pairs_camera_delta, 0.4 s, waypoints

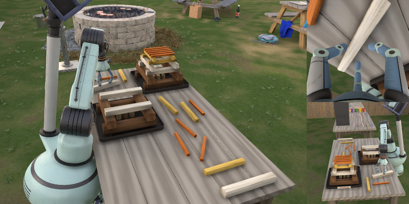R -322 -131 1582, -2 86 51, 59 42 -69, 59, tips 0 -38 146, 33 18 147, -33 18 147. Base. Camera 763, 2 -86 -52

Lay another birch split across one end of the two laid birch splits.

position x=+0 y=+27 z=+15 rotation rx=+0.0 ry=-0.4 rz=-0.3 grip=-26 thumb thumb_x=+0 thumb_y=+13 thumb_z=+0 index index_x=-12 index_y=-7 index_z=+0 middle middle_x=+12 middle_y=-7 middle_z=+0 | base forward=+0 left=+0 turn_left=+0.0
